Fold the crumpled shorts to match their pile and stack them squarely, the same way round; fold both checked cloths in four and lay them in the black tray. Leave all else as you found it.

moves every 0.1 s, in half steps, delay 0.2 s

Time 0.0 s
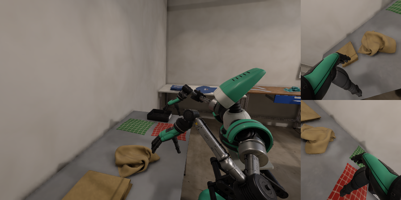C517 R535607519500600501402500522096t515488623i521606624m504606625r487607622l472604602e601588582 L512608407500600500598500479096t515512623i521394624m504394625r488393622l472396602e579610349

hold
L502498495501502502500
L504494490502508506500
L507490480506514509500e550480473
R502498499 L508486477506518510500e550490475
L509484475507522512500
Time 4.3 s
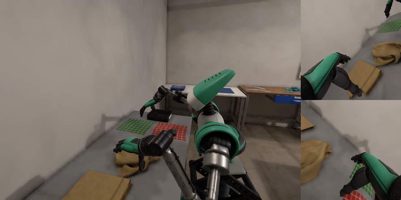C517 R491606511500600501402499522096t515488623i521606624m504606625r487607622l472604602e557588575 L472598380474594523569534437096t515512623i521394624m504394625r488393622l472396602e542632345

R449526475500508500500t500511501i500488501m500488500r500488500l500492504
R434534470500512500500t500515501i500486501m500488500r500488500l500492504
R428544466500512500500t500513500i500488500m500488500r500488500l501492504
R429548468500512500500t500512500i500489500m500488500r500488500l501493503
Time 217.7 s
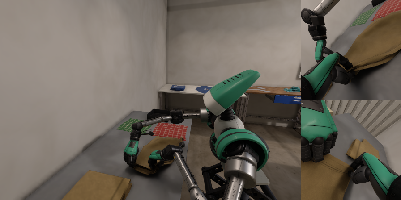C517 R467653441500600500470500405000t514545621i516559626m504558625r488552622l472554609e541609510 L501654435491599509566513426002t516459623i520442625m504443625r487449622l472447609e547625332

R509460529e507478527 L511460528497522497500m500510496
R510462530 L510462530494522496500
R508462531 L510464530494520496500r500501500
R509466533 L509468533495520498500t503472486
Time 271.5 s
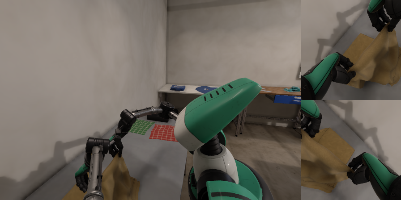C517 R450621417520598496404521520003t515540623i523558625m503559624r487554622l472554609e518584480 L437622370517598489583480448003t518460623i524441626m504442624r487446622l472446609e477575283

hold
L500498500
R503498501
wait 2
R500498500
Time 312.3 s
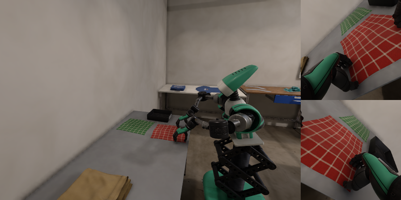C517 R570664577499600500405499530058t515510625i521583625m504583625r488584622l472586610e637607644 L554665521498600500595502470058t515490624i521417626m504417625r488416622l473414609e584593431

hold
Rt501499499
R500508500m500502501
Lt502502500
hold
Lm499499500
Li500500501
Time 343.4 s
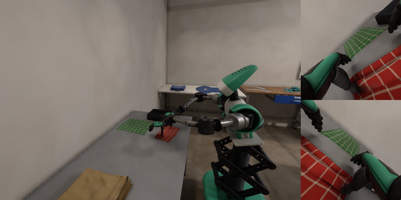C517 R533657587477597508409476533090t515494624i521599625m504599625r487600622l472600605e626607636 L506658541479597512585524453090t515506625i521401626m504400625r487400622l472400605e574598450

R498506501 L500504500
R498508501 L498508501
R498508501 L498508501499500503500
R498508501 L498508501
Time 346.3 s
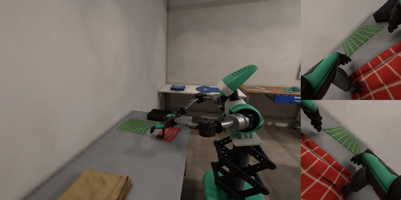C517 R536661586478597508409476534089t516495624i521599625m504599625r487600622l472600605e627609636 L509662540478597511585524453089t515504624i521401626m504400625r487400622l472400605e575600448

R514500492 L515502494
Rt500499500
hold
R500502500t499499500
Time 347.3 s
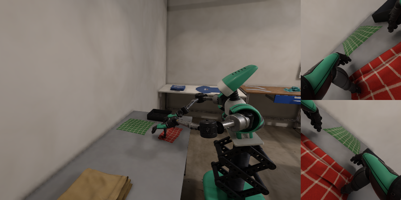C517 R538660585478597508409476534091t515493624i521599625m504599625r487600622l472600605e627609637 L512661538479597511585524452091t515506624i521401626m504400625r487400622l472400605e576601445

R501486497499500498500t500510500i500492500m500491500r501493500l500494503 L501488497499500498500t500492500i500507500m500509500r500507500l500507503
R502494499499500496500t500513500i500488500m500488500r500489500l500490504 L503494497499500496500t500488500i500511500m500512500r500511500l500510504
R503498501498502494500t500512500i500489500m500488500r500489500l500490503 L504498499498500494500t500489500i500510500m500512500r500511500l500509503
R504500500498504494500t500512500i500489500m500488500r500489500l500490502 L506500498496500495500t500489500i500510500m500512500r500511500l500509502
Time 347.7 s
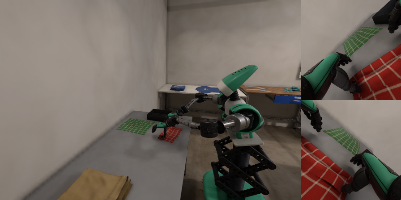C517 R539658584478597508409477534079t515500624i521594626m504594625r488596622l472596607e628608637 L512658538480597512585523452081t515502625i521406626m504406625r487404622l472404607e576599444

R506500498498504494500t500513500i500488500m500488500r500489500l500488500 L506500498496502495500t500489500i500510500m500512500r500511500l500511501
R506500498498502494500t500511500i500489500m500490500r500489500l500489500 L506500498496502495500t500489500i500510500m500512500r500511500l500513500
R506500498497502493500t501507500i500497500m500498500l500495500 L506500498498502494500t500490500i500511500m500511500r500512500l500511500
R504500499498502494500t500499500i500498500m500499500r500498500l500499500 L506500498497500493500t500491500i500506500m500505500r500505500l500504500
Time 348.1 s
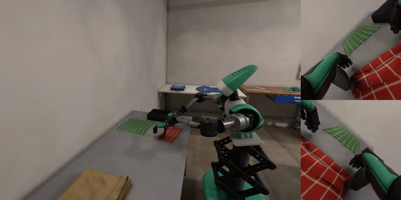C517 R540658584482598507409481537049t515515624i521579626m504578625r488582622l472581609e627608637 L513658538483598510585519451053t515488625i521419626m504421625r487418622l472418610e576598445

R504500499498502494500t500501500i500498500m500498500r500497500l500499500 L504500499497500493500t500497500i500506500m500503500r500506500l500503500
R504500500498502494500t501509498i500493499m500496499 L504498499496500495500t500497500m500501500
R504498500498504494500t500501500i500498500m500498500 L506498498496502495500i500504499r500506500l500505500
R504500499498504494500t500505500i500497500m500498500 L505500496496502495500t500492499i500505499m500503500r500507500l500507500
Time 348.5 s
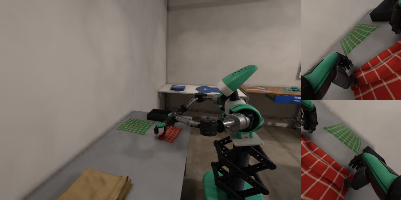C517 R541658584486599505409485538042t515518624i521575626m504575625r488576622l472577609e627608637 L514659537488599508585514450036t515479625i521428626m504429625r487427622l472426609e576597445

R504500499498502494500t499497501i500502501m500500501 L503500497496500495500t500498500i500502500m500501500r500501500l500502500
R506500500497502493500i500502500 L504500499498500494500i500499500r500497499l500498500
R506500500498502494500t500497500i500502500m500501500 L506500498498500494500m500499500l500496500
R506500498498502494500 L506500498496502495500i500498500r500498500
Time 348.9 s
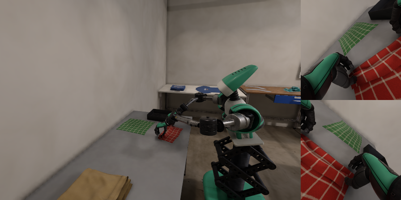C517 R542658584491599504409490540036t515522624i521572626m504573625r488574622l472577609e626608636 L515659537491599505586510449029t515475624i521432625m504431625r487433622l472431609e576597446

R504500499498502494500 L505500496496502495500
R504498499496504495500 L506500498498500494500
R504498500496504495500 L506500498498500494500
R504500500498504494500 L504498499496500495500
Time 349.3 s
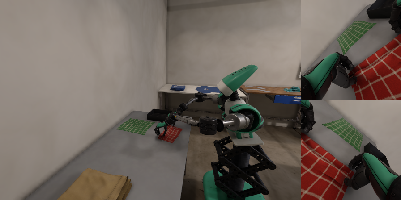C517 R543658583495600502409494542039t515520624i521574626m504574625r488574622l472577609e626607636 L516659536495600503585506448032t515477625i521430625m504430625r487429622l472428609e576596446

R504500500498502494500 L503498497496502495500
R504500499498502494500 L503500497496500495500
L504500499499500496500
hold
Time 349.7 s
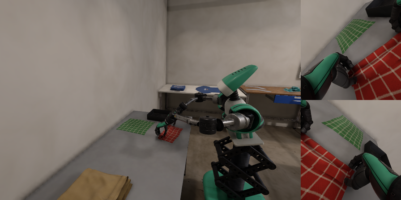C517 R544658583498600500410498544039t515520624i521574626m504574625r488574622l472577609e625607636 L517659535499600501585502448032t515477625i521430625m504430625r487429622l472428609e575596447

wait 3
Rt500502500i500498500m500498500r500498500l500498500 L500500500t500498500i500502500m500502500r500502500l500502500
R500504500t500504500i500497500m500499500e497494499 L498502501t500494499m500501500
R498508501t500502500i500498500m500498500 L496506501498500501500t500498500m500502500e500494504
R496510501499500498500t500504500i500497500 L498510501i500501500
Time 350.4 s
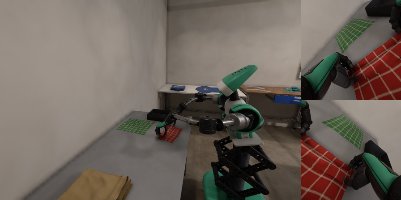C517 R544658583499600500410500544038t515520624i521573626m504573625r488573622l472576609e625607635 L517659535500600501585500448030t515476625i521431625m504431625r487430622l472428609e575596447

R498510501t500499500i500501500 L498510501
R500512500t500499500i500501500 L500512500
R500510500 L500510500
R500510500 L502510499
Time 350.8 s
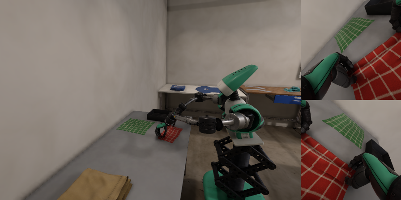C517 R543660583500600500410501544033t515523624i521570626m504572625r488572622l472575609e625607635 L517661536500600500585500448027t515474625i521432625m504432625r487431622l472429609e575595448

R502512499 L502510499
R502512499 L500512500
R500512500 L499512498
R500510500 L499512498
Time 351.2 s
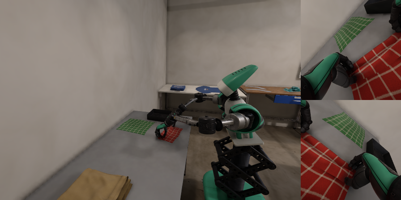C517 R543663583500600500410500544035t515522624i521572626m504572625r488572622l472575609e625608635 L517663536499600500585500448027t515474625i521432625m504432625r487431622l472429609e575596448

R500510500 L500510500
R500500500 L500498500
hold
hold
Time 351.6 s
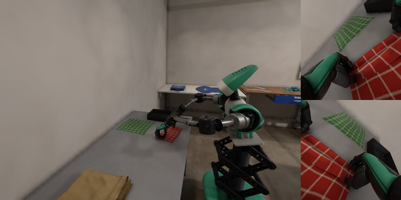C517 R543664583500600499410500544035t515522624i521572626m504572625r488572622l472575609e625609635 L517664536499600500585501448027t515474624i521432625m504432625r487431622l472429609e575597449

L500500500
hold
hold
Rt501501501
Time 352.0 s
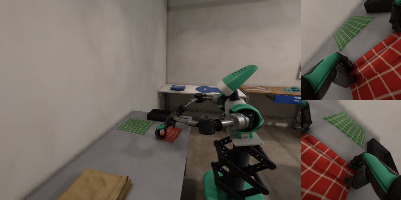C517 R543664583500600500410501544035t515521624i521572626m504572625r488572622l472575609e625609635 L517664536500600500585500448027t515474625i521432625m504432625r487431622l472429609e575597448

L500502500
R503504501 L500504500
L500508500
R500506500 L500510500
Lt500500499
R498508501t500499499
hold
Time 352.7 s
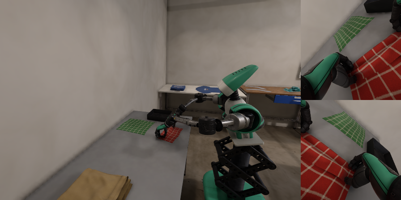C517 R544664583500600499410500544034t515523625i521572626m504572625r488572622l472575609e625609635 L517664536499600500585501448027t515474625i521432625m504432625r487431622l472429609e575597449

R500508500
Lt500498500i500501500r500505500l500505500
Lt501493499i500504499m500501500r500506500l500506500
Lt501491499i500505499m500502500
hold
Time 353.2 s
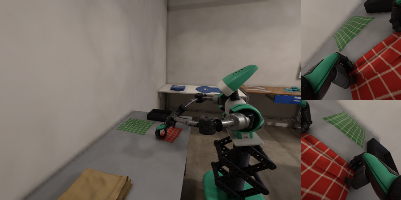C517 R544664583500600499410500544035t515522624i521572626m504571625r488572622l472575609e625609635 L517665536499600500585501448027t515474624i521433625m504433625r487434622l472432609e575598449

Lt500496500m500502500r500502500l500502500
Rm501501501 Lt500499500i500501500r500502500l500502500
Rt500500501 Lt500502500r500502500l500502500
Lt500503501i500500501r500502500l500502500
R500508500t500499501 L502510499
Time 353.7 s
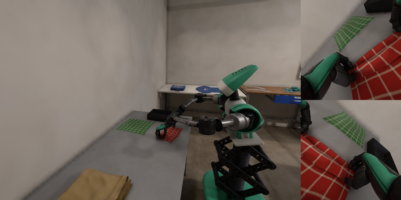C517 R543664583500600500410500544035t515522624i521572626m504571625r488572622l472575609e625609635 L516665536499600500585501448017t516468623i521437625m504434625r487439622l472437609e575598449

Lt500503501
Lr500501500l500501500
Rm499501500 Lm500501501
hold
Rm499502500
Lm500501500r500501500
Ll501501500
hold
Rt500496500i500502500m500503500r500502500l500502500
R502508499 Lt500503500i500498500m500499500r500497500l500497500
Rt500494500i500503500m500504501r500503500 L505512496t500504501i500497500m500497500r500493500l499493500
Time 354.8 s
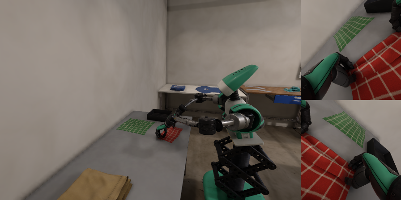C517 R543664583500600499410501544035t515522625i521572626m504573625r488573622l472575609e625609635 L516665536499600500585501448018t515470624i521437625m504436625r488442622l473440609e575598448

R504508499t500493500m501504501l501502500 Lt500508501i500492500m500492500r500492499l499487500
R506508498t500491500i500503500m501505501r500503500l501503500 L507510495t500505501i500495500m500496500r500492500l500492500
R506508498t500491500i500503500m501506501r500503500l500503500 L507510495t500512501i500490501m500491501r500490500l500491500
R506508498t500492500i500503500m500506500r500503500l500503500 Lt500509501i500494501m500496501r500495500l501498500
R506508498t500493500i500503500m500507500r500503500l500503500 L506510498t500515501i501489501m500491501r500493500l500494500
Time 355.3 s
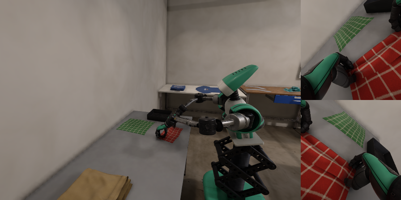C517 R544664583500600500410500544041t515519624i521575626m504575625r488575622l472577609e625609635 L517665535499600500585501448024t515471624i521433625m504432625r488435621l472431610e575598448

Rm500507501 L506512498t500514501i501490500m500492501
R502508499 Lt500514500m500492500r500496500
Rt500499500i500501500 Lt500511500i500494499
Rt500505500i500498500m500501501r500496500l500496500 Lt500510500i500501500
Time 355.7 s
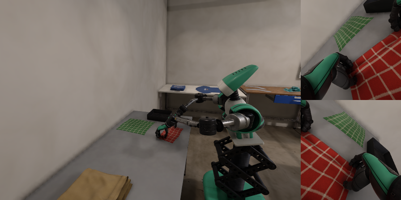C517 R545664583500600500410500544055t515510624i521579626m504581625r488579622l473582609e625609635 L518665535499600500585501448040t515480624i521424626m504424625r487425621l472423610e575598447

Rt501511499i500495499m500499500r500495500l500495500 Lt500501500i499501500r500502500l500502500
Rt501516499i500493499m500497500 L501510497t501488500i499505500m500503500
Ri500494499l500497500 Lt502477497i499509499m500507499
Rt500507500i500496500m500496500r500497500l500497500 Lt503469493i500513498m500509498
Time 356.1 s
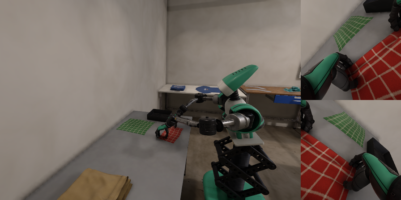C517 R545664583499600500410499544052t515512624i521578625m504581625r488577622l473579609e625609635 L518665535499600500585500448051t514486624i521421625m504420625r487424621l472422610e575598447

R499508498t500502500r500496500l500496500 Lt502477495m500507499r500502500l500502500
Rt500499500m500497500r500496500l500496500 Lt501493499i500506500m500505500r500505500l500505500
R502510499r500496500l500497500 L500508500t499505503i500502501m500503501r500506500l500506500
Rt500498501m500498501l500498500 L502510499t499508503i500501501m500503501r500506500l500506500
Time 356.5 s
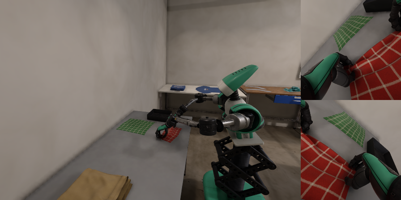C517 R545664583500600500410500544037t515523624i521573625m504577624r488573622l473575609e625609635 L518665535499600500585500448015t517459619i521431624m504428624r487426621l472424610e575598447

R502508499 L502510499t499507503r500505500l500505500
Lt499505502r500504500
R502510499r500499500l500499500 Lt500505501i500499500
Rl500498500 L502512499t500505501l500501500
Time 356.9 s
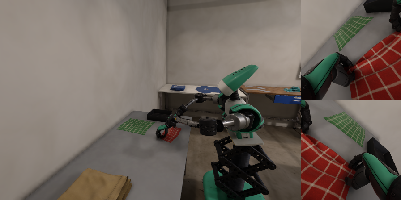C517 R545664583499600500410500544036t515522624i521572625m504575625r488569622l472572609e625609635 L518665535499600500585501448017t516464622i521432625m504431625r487433621l472432610e575598447

R502508499m500499500 L502508499t500506502i500499501r500501500
R502500499r500499500 L502502499
R500490500 L500492500t500506502i500499501
R498478501i500499500 L500480500t500504501l501501500
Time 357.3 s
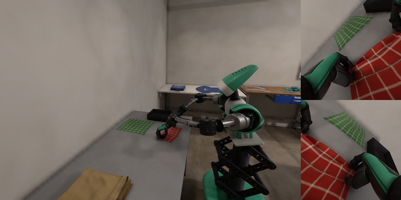C517 R545664583500600500410500544036t515522624i521572625m504575625r488568622l472570609e625609635 L518665535499600500585501448019t515466623i520432625m504432625r488436621l472433610e575598447

R496470501499500498500 L498472501499500498500r500501500
R494470502498496494500t500495500i500506501m500504501r500510500l500511500 L494470502499498496500m500501500l500501500
R491478506496494491500t500493500i500508501m500506501l500513500 L491478506497496493500t500505501m500499501r500494500l500495500
R487486512496492489500r500511500 L489486509494492490500t500510501i501494500m500493501r500490500l500490500
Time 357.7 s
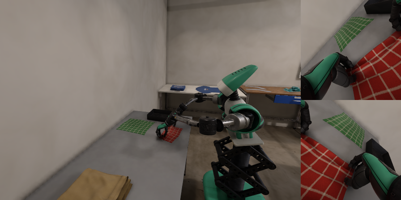C517 R545660583501600499410501544037t515521624i521571625m504574625r488568622l472570609e625608635 L518661535500600500585500448024t515471624i520431625m504432625r488437621l473434610e576597447

R484490519496492489500 L486490514493492488500t500511500i501493500m500492500r500490500l500489500
R480490525496490489500 L485490517493492488500r500492500l500492500
R482494525496492489500 L487492516494494490500
R484496519497494493500 L490496513495494493500
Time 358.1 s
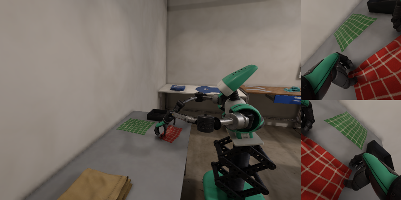C517 R542657585509600497408510539050t515514624i521579626m504580626r488580622l472582609e625606635 L516658537508600496587491452039t515480625i521426626m504426625r487427621l472424610e574595452

R490498513499496496500 L493500509499496496500
R496498506499498498500
hold
L500498500500500500500
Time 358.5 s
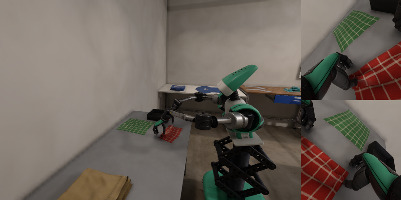C517 R540656589514599495407515535050t515514624i521579626m504580626r488580622l472582609e624606635 L514657539513599494589486456043t515482624i521424626m504424625r487424622l472422610e572595458

hold
hold
hold
hold
L502500499
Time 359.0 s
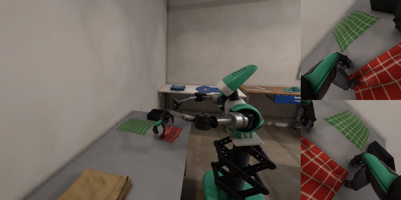C517 R540656589514599495407515535050t515514624i521579626m504580626r488580622l472582609e624606635 L514657539513599494589486456043t515482624i521424626m504424625r487424622l472422610e572595458

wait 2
R500500500t500502500i500499500m500499500r500499500 Lt500499500i500501500l500498500
R497500499501498502500t500507500i500493500m500493500r500494500l500494500 L501500504501504502500t500495500i500505500m500505500r500505500l500504500
R495500498501496504500t500513500i500488500m500488500r500488500l500488500 L501498508501508504500l500508500
R494500496500494506500t500503499i500497499m500499499r500493500l500492500 L503498512501508504500t500496500i500505500r500505500
R494500496500494506500t501514497i500493498m500496498r500493499l500493500 L503498512501508504500t500496500i500505500m500505500r500505500l500503499e502494499
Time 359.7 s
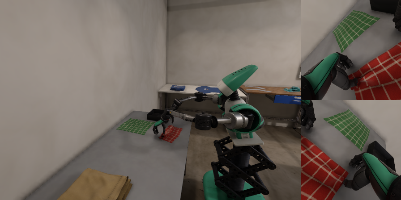C517 R539656589514599495407515534047t515516624i521577626m504578626r488579622l472581609e624606635 L514657539512599494588486455041t515481624i521426626m504425625r487425622l472422610e572595458

R492500497502496506500t500502500i500497500m500495500l500498500 L504500511502508506500l500502499
R492500497502496506500t500501501m500496501r500497500l500497500 L504498509504510505500t500501500i500501500m500499500l500501500
R491500495500494506500t499499502m500496501 L502500510504510505500t500495499i499504499m500501500
R494500496500494506500t500508498i500496499m500498499 L502498510503508503500t500499500i499500500
